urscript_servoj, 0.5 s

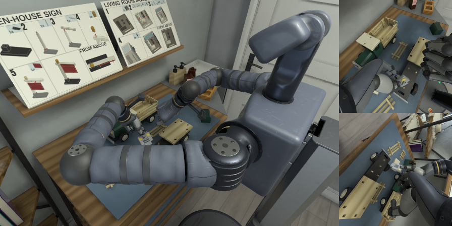R joints 71 16 -78 123 44 -100 4, 430 7 221, 46 -45 -77, 26 89 -37, 27, tips 16 18 107, 16 76 108, 6 43 74, -10 40 66, -22 39 59. L joints 86 46 -97 99 103 -60 23, 474 118 164, -55 -13 -82, -73 56 40, 3, tips 15 -37 124, 24 -55 126, 6 -55 125, -10 -43 56, -22 -41 51. Torso joints 797. Base. Camera -21 541 820, 49 -60 -63, -75 -66 5
servoj([1.2451, 0.2777, -1.3539, 2.1484, 0.7727, -1.7420, 0.0775]) # right
rq_move(184) # right
set_thumb([0.016, 0.018, 0.107]) # right
set_index([0.016, 0.076, 0.108]) # right
set_middle([0.006, 0.043, 0.074]) # right
set_ring([-0.010, 0.040, 0.066]) # right
set_little([-0.022, 0.039, 0.059]) # right
servoj([1.4949, 0.7952, -1.7007, 1.7206, 1.7960, -1.0462, 0.4073]) # left
rq_move(248) # left
set_thumb([0.015, -0.037, 0.124]) # left
set_index([0.024, -0.055, 0.126]) # left
set_middle([0.006, -0.055, 0.125]) # left
set_ring([-0.010, -0.043, 0.056]) # left
set_little([-0.022, -0.041, 0.051]) # left
set_torso([0.797])
set_base([0.000, 0.000, 0.0000])

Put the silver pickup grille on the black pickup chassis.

servoj([1.1380, 0.6423, -1.1024, 2.2898, 0.9691, -1.6749, 0.1750]) # right
set_little([-0.021, 0.039, 0.058]) # right
servoj([1.4736, 0.8586, -1.6801, 1.8398, 1.7078, -1.0000, 0.1232]) # left
rq_move(255) # left
set_thumb([0.017, -0.057, 0.117]) # left
set_index([0.021, -0.044, 0.121]) # left
set_middle([0.005, -0.046, 0.120]) # left
set_little([-0.021, -0.041, 0.051]) # left
set_torso([0.798])
set_base([0.000, 0.000, 0.0005])
